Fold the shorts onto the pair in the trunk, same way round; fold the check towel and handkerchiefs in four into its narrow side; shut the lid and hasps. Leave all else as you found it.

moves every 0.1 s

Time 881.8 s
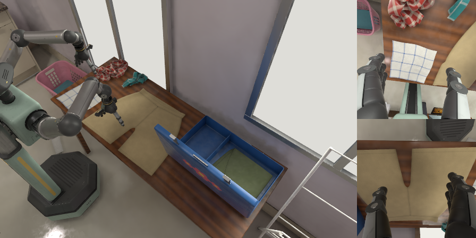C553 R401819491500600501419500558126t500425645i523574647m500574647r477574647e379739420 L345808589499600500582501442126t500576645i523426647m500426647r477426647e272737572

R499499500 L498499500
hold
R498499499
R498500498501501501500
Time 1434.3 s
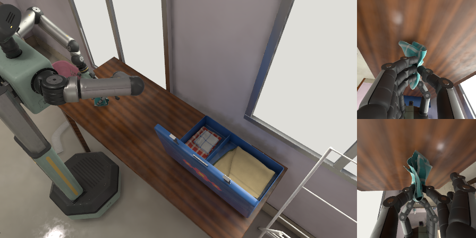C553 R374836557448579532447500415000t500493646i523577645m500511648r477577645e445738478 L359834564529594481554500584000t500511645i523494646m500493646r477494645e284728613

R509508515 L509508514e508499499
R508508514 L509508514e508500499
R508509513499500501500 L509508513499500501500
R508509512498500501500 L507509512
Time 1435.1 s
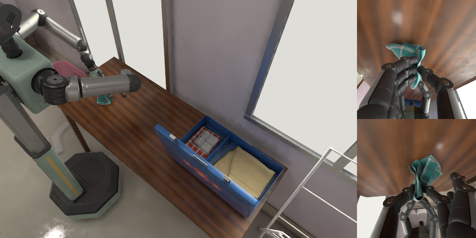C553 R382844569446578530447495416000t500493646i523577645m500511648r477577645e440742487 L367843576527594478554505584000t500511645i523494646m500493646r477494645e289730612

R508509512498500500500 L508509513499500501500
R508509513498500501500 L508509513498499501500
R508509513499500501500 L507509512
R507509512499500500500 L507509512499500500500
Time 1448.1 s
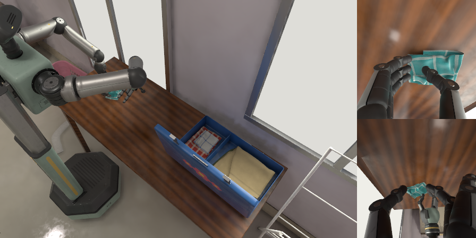C553 R426820547476595520435500424040t500470645i523598633m500528646r477599632e450713468 L373854574500600498531502595022t500521645i523481647m500481646r477481647e320736599

L500508499
hold
hold
hold
hold
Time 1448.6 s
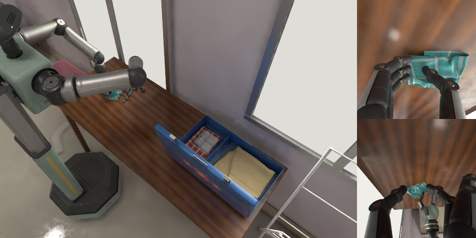C553 R426820547476595520435500424040t500470645i523598633m500528646r477599632e450713468 L374857573501600498530501595022t500521645i523481647m500481646r477481647e320737599

L499501500
L499503500
L498503500
L498503500
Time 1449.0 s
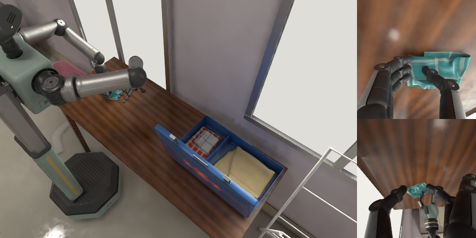C553 R426820547476595520435500424040t500470645i523598633m500528646r477599632e450713468 L374858574501600498530501595022t500521645i523481647m500481646r477481647e320738598

L499503500
L499502499
L499502499
L499503500
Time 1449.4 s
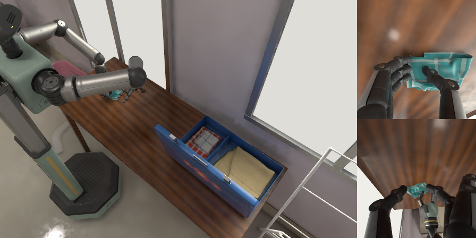C553 R426820547476595520435500424040t500470645i523598633m500528646r477599632e450713468 L374859574501600498530501595022t500521645i523481647m500481646r477481647e320739598

L499503500
L499504499
hold
hold
Lt500498501i500503500m500503500r500504500
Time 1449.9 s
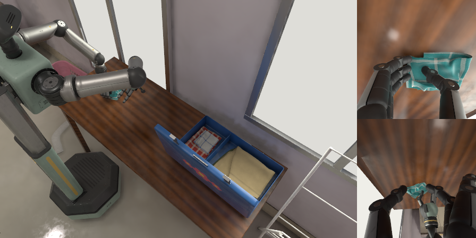C553 R426820547476595520435500424040t500470645i523598633m500528646r477599632e450713468 L374859574501600499530501595021t500520644i523481646m500481646r477481647e321739598

L498503499t500496501i500505500m500505500r500506500
hold
L498503498t500496500i500505500m500505500r500506500
Lt500495500i500505500m500505500r500506500
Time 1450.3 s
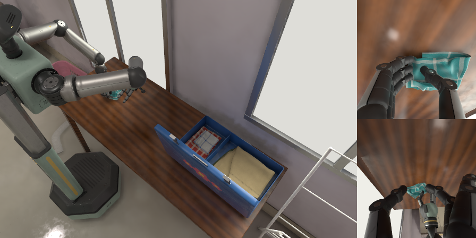C553 R426820547476595520435500424040t500470645i523598633m500528646r477599632e450714468 L374859574502600499530500595013t500517645i523486646m500486647r477487647e321739598

L498502498t500495500i500505500m500505500r500506500
Li500505500m500505500r500506499
L498503498t500496500i500505500m500505500r500506499
R498499500 Lt500496500i500505500m500505500r500506500
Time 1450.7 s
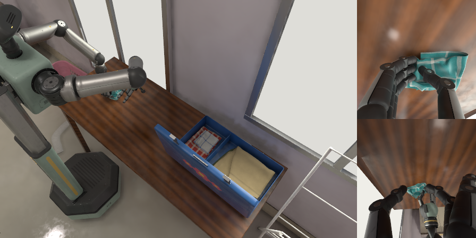C553 R426820547476595520435500424040t500470645i523598633m500528646r477599632e450713468 L374859574502600499530501595005t500513645i523492646m500490647r477493647e321739598

Lt500501500i500505500m500506500r500505500
Li500505500m500506500r500505500
Li500505500m500506499
L498503500i500502500m500502499r500501499
Lt500494498i500501498m500503498r500502498
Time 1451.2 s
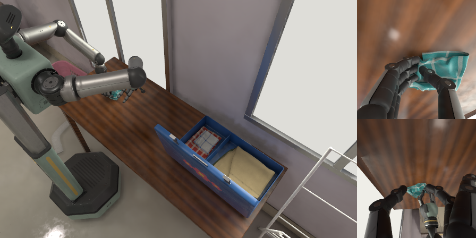C553 R426820547476595520435500424040t500470645i523598633m500528646r477599632e450714468 L374859573502600498530501595002t500514645i523498647m500495647r477499646e321739598

Lt500489496i500503497m500505497r500504497
Lt500487495i500505497m500508497r500506497
Lm500508497
hold
hold
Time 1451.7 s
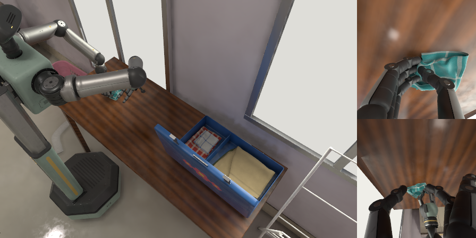C553 R426820547476595520435500424040t500470645i523598633m500528646r477599632e450714468 L374859574502600498530501595000t500511644i523500645m500494647r477503644e320739598

hold
hold
hold
hold
L498503500
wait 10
L497500499
L497497499
L499492500499500500500r500501500
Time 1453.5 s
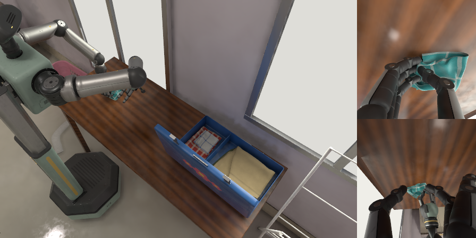C553 R426820547476595520435500424040t500470645i523598633m500528646r477599632e450714468 L374859573501600498530501595000t500511644i523500644m500494647r477504644e320739598

L499487501
L499483501
L500480502
L500480502500501501500
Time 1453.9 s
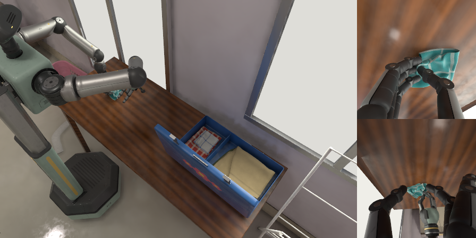C553 R426820547476595520435500424040t500470645i523598633m500528646r477599632e450713468 L374852574502600497530502595000t500511644i523502644m500493647r477504644e319735600

L500480504500502501500
L501481505501502500500
L501481506501502500500
L501481506501502501500
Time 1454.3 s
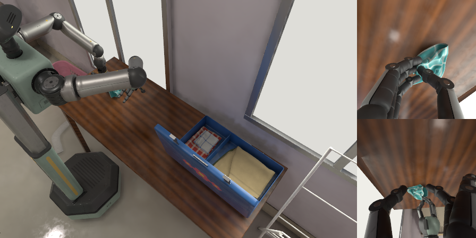C553 R426820547476595520435500424040t500470645i523598633m500528646r477599632e450713468 L375844576501600498533501594000t500511644i523502644m500493647r477504644e318729602

L501482507501502501500
L501485507500502500500
L501487507500502500500
L500490505
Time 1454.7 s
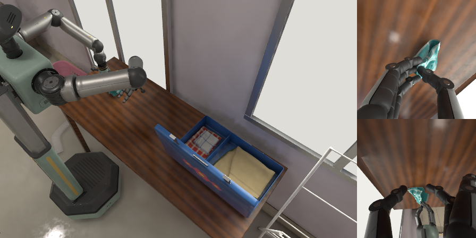C553 R426820547476595520435500424040t500470645i523598633m500528646r477599632e450713468 L376837580500600499536501593000t500511644i523502644m500493647r477504644e318724603

L500493504501501500500e503493499
L500496502
L499498500
hold
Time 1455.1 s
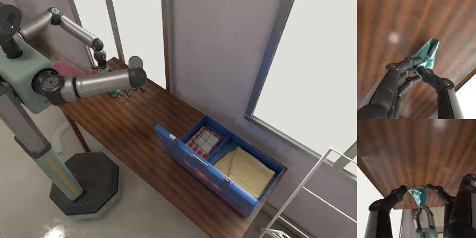C553 R426820547476595520435500424040t500470645i523598633m500528646r477599632e450714468 L376835581500600500537500593000t500511644i523502644m500493647r477504644e318722603

hold
hold
hold
L499497502500501499500
L500493505499502499500
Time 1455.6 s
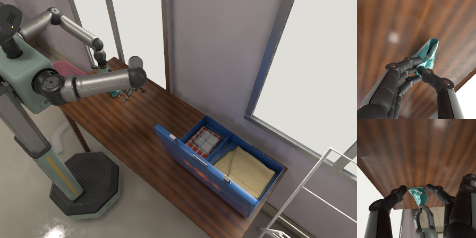C553 R426820547476595520435500424040t500470645i523598633m500528646r477599632e450714468 L376835581500600500537500593000t500511644i523502644m500493647r477504644e318722603

L500489507498503498500
L500487509498505497500
L500485511498506497500
L501483512498507496500
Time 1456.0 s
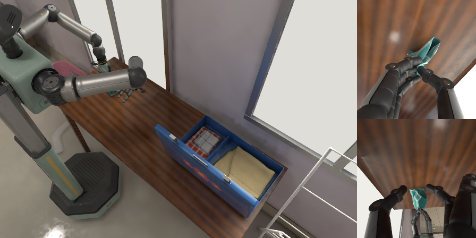C553 R426820547476595520435500424040t500470645i523598633m500528646r477599632e450714468 L377831584503600497543501590000t500511644i523502644m500493647r477504644e313718605

L501483512498508495500
L499485511497507495500
L499486509497507495500
L499487508497507495500
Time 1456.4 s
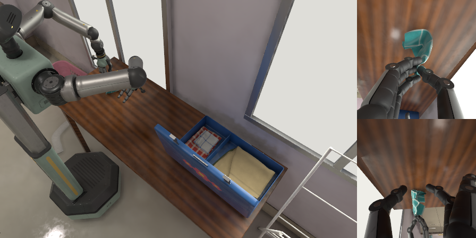C553 R426820547476595520435500424040t500470645i523598633m500528646r477599632e450714468 L377823590510599492554502584000t500510644i523502644m500493647r477504644e306714608

L498490507497506495500
L498492505498505496500
L498494503498503497500
L499496502499502498500
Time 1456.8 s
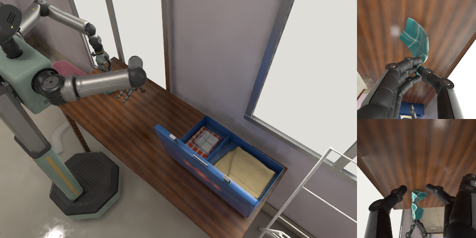C553 R425820547476595520435500424040t500470645i523598633m500528646r477599632e450714468 L377820592515598487560501580000t500510644i523502644m500493647r477504644e301713610

hold
hold
hold
hold
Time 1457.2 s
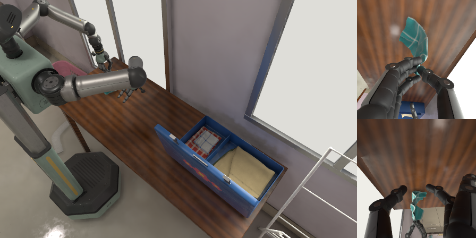C553 R426820547476595520435500424040t500470645i523598633m500528646r477599632e450714468 L377819593516598487561501579000t500510644i523502644m500493647r477504644e300713610

hold
hold
hold
hold
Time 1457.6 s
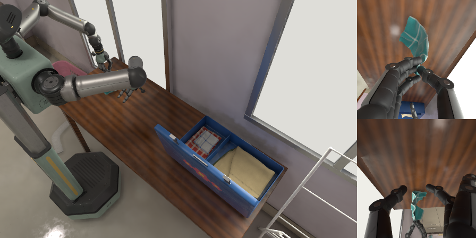C553 R426820547476595520435500424040t500470645i523598633m500528646r477599632e450714468 L377819593516598487561501580000t500510644i523502644m500493647r477504644e300713610

L499499499
hold
hold
R497499501t500502500m500499500r500504497
R496500503501500501500t500505500m500496500
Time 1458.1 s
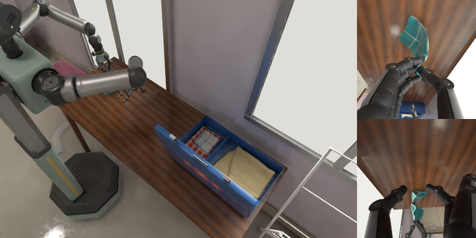C553 R425820548476595520435500424040t500470645i523598633m500528646r477599632e450714468 L377819592516598487561501580000t500510644i523502644m500493647r477504644e300713610

R494500505502500502500
R492500507502500503500t500501500m500499500
R489501509503499504500t500504499i500504497m500495499r500499501
R487501511504499504500t500501500i500505496m500499500r500500499
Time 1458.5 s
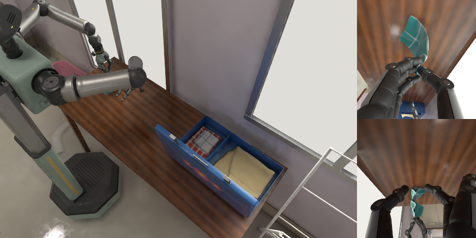C553 R422821551472593523435499424033t500474645i523598633m500525646r477602629e450716469 L377819592516598487561501580000t500510644i523502644m500493647r477504644e300713610

R486501514505500505500m500498500
R485502516505500506500t500504499i500500499m500494499r500498501
R484502516505500506500t500501500i500501499m500499500r500502498
R483501516505500506500t500504499i500500499m500495499r500502498
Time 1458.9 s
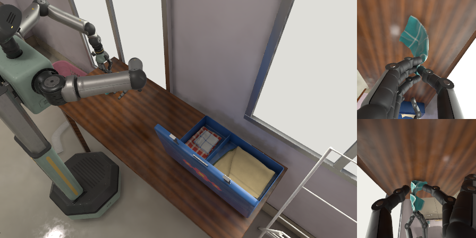C553 R416822558464589530436500423026t500477644i523599632m500520646r477598634e449720471 L377819592516598487561501580000t500510644i523502644m500493647r477504644e300713610

R483501516505500506500t500499501m500503501r500507494
R483502515505500506500i500504496r500504496
R484502516506500506500t500498501i500502498e497510509
R484502516505500506500r500502498
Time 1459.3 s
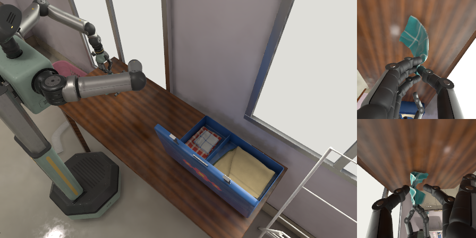C553 R409823566456582536436500423028t500476645i523598633m500522646r477601630e448724474 L377819592516598487561501580000t500510644i523502644m500493647r477504644e300713610

R485501514505499505500 L499500499
R488501512504500504500i500505495
R489501509503500504500 L499499499
R490500508503500503500
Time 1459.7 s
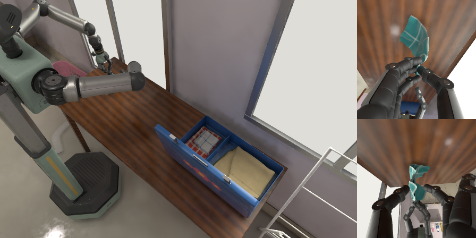C553 R403824572450577540437499423029t500476645i523597634m500523646r477603629e447729477 L377820592516598487561501579000t500510644i523502644m500493647r477504644e300713610

R493500506503500502500
R495500504502500502500
hold
hold
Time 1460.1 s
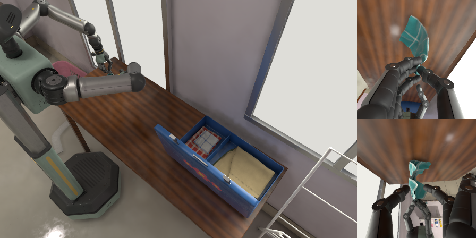C553 R401824574448574542437500423029t500476645i523598634m500523646r477603629e446730477 L377819592516598487561501580000t500510644i523502644m500493647r477504644e300713610

hold
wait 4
R499499499500501499500
R498499500499503499500
R497499501499505499500
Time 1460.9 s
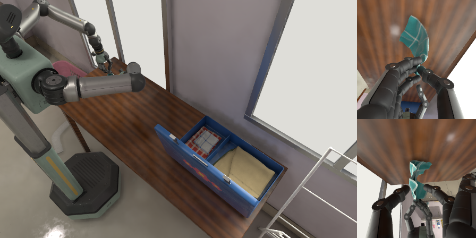C553 R401824574450575543434500425029t500476645i523598634m500523646r477603629e447730477 L377819592516598487561501580000t500510644i523502644m500493647r477504644e300713610

R496499502499506499500
R495500504499507498500
R494500505498508497500
R493500506498509497500
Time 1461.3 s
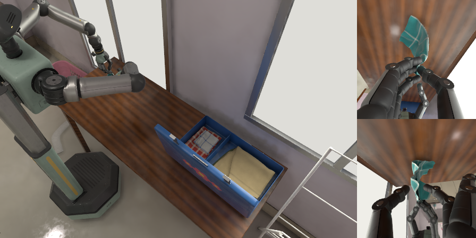C553 R399824576458578547426500433029t500476645i523598633m500523646r477603629e446731477 L377819592516598487561501580000t500510644i523502644m500493647r477504644e300713610

R492501508498509498500
R493504508498508498500
R495506508498507498500
R496507506498505498500
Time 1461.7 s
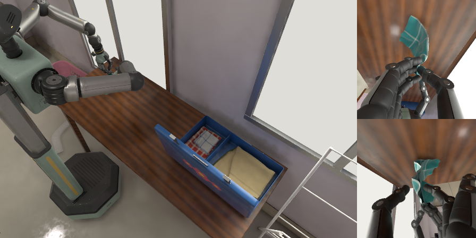C553 R397826580465580549419500441029t500476645i523598633m500523646r477603629e445733481 L377819592516598487561501580000t500510644i523502644m500493647r477504644e300713610

R496506504499503499500
hold
R498500500
hold
hold
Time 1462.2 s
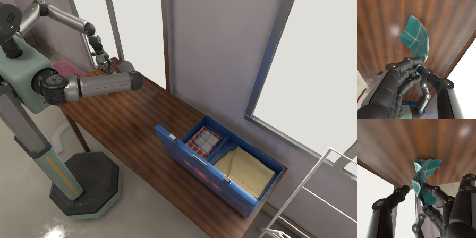C553 R396828581467581549418500443029t500476645i523598633m500523646r477603629e444734483 L377819592516598487561501579000t500510644i523502644m500493647r477504644e300713610

Rt500502500m500499500
Rt500505500m500495500
hold
Rt500505500m500495500
Rt500505500m500495500
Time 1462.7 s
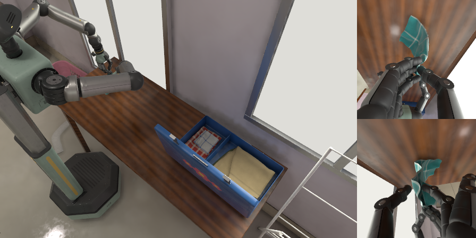C553 R396828581467581549418500443019t500481645i523598633m500518646r477603629e444734483 L377819592516598487561501580000t500510644i523502644m500493647r477504644e300713610

Rt500505500m500495500
Rt500505500m500495500
Rt500505500m500495500
Rt500505500m500495500
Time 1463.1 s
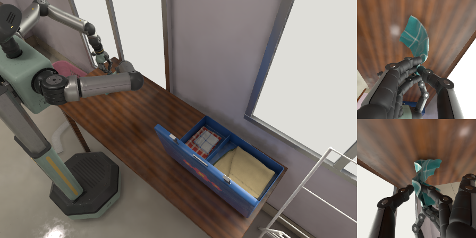C553 R396828581467581549418500443008t500486645i523598633m500512647r477603629e444734483 L377819592516598487561501580000t500510644i523502644m500493647r477504644e300713610

Rt500505500m500495500
Rt500505500m500495500
Rt500505500m500495500
Rt500505500m500495500
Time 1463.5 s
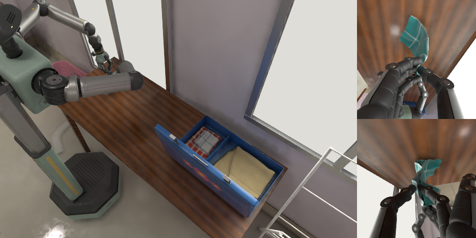C553 R396828581467581549418500443000t500491646i523598633m500508647r477603629e444734483 L377819592516598487561501580000t500510644i523502644m500493647r477504644e300713610

Rt500505500m500494500
Rt500506499m500493499
Rt500503499m500496498
Rt500509496i500504497m500487494r500498502
Rt500514493i500501499m500480490r500494505
Rt500517492i500497503m500475487
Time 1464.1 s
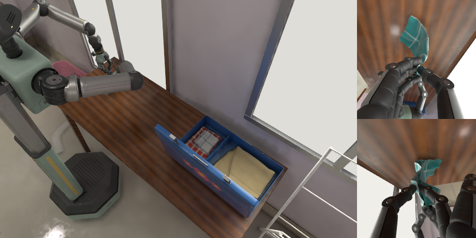C553 R396828581467581549418500443000t500491646i523599632m500508648r477601630e444734483 L377819592516598487561501580000t500510644i523502644m500493647r477504644e300713610

Ri500493505r500494505
Rt500516492i500494505r500494505
Ri500493505r500494505
Ri500493504r500493505 Lt500491496i500499500m500507497r500498500
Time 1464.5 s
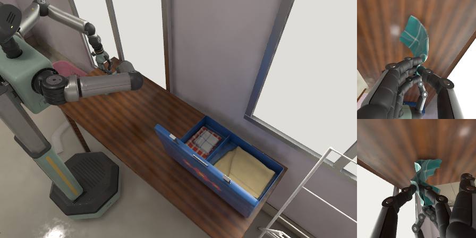C553 R396828581467581549418500443000t500492646i523593637m500508648r477594636e444734483 L377819592516598487561501580000t500510644i523502644m500493647r477504644e300713610

Ri500495503r500494504 Lt500499498i500491502m500499498r500490502
Ri500495503 Lt500507501i500482503m500491500r500480503
Ri500494504r500496502 Lt500511501i500482502m500488499r500480502
Ri500494503r500496502 Lt500511501i500486501m500489500r500485501
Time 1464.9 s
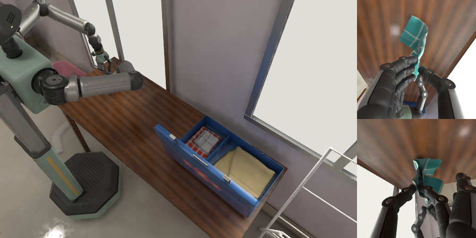C553 R396828581467581549418500443000t500492646i523586642m500508648r477588640e444734483 L377819592516598487561501579010t500514644i523489646m500487646r477489646e300713610

Ri500497502r500496502 Lt500507501m500494500
Rr500495503
Ri500499500r500495502
Ri500500499r500496502
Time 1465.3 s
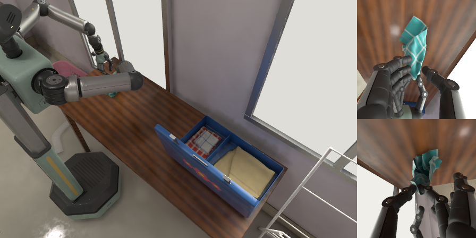C553 R396828581467581549418500443000t500492646i523582644m500508648r477582643e444734483 L377819592516598487561501579022t500521645i523481646m500481646r477482646e300713610

hold
Ri500498501r500497501
Ri500496502
hold
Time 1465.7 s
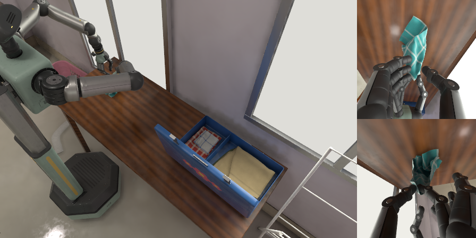C553 R396828581467581549418500443000t500492646i523580644m500508648r477578645e444734483 L377819592516598487561501579022t500521645i523481646m500481646r477481646e300713610

hold
hold
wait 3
R501499499499500499500 L497495500t500502500i500498500m500498500r500498500
R503498499497499498500 L495491501t500505500i500495500m500495500r500494500
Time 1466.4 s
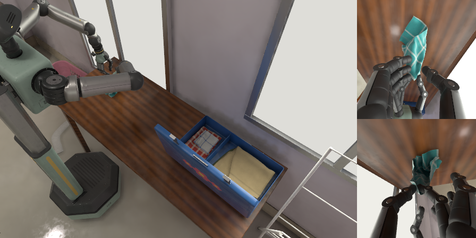C553 R396828581467581548418500443000t500492646i523578645m500508648r477577645e444734483 L377819592516598487561501579022t500521645i523481646m500481646r477481646e300712611

R505497499496497497500 L493487502t500508500i500491500m500491500r500491500
R506497499496496497500 L491485503t500511500i500489500m500489500r500489500
R509497499495496496500 L488486504t500510500i500490500m500490500r500490500
R510498497493496495500 L485489505500501500500e488491502
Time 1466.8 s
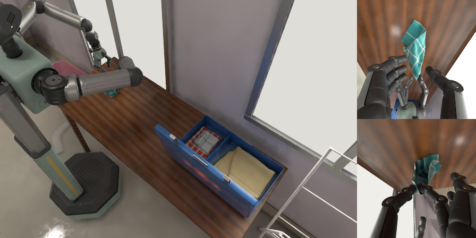C553 R400827581469586541421500439000t500492646i523578645m500508648r477577645e443730487 L373813594516598487561501580042t500530645i523470646m500470646r477471646e295709612

R511498497493496494500 L483494506500502501500
R510498497493495493500 L482498508501501501500t500502500
R511498497493495493500 L480500507502501501500
R510498497493496493500 L479500508502502502500
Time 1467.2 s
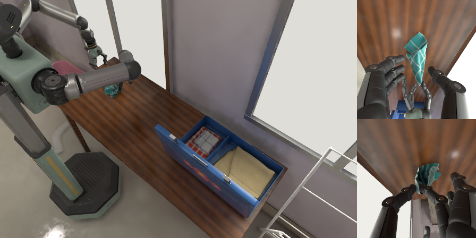C553 R405827579475592529425500434000t500492646i523578645m500508648r477577645e440725494 L365812598515598488562500578049t500534645i523467646m500467646r477467646e288707613

R510499496493496493500e490489518 L477501508502502502500
R511499496493496494500e489488519 L477503507502502502500
R510498497494497495500 L479503507
R507499497495497495500 L482503506501501501500
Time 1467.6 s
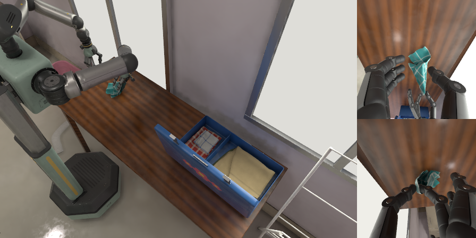C553 R409827578481596520429500430000t500492646i523578645m500508648r477577645e436720500 L357813601512599490564500577049t500534645i523467646m500467646r477467646e282706614

R506500496496497496500 L485503505
R504499497497498497500 L490501503
L495500500
hold
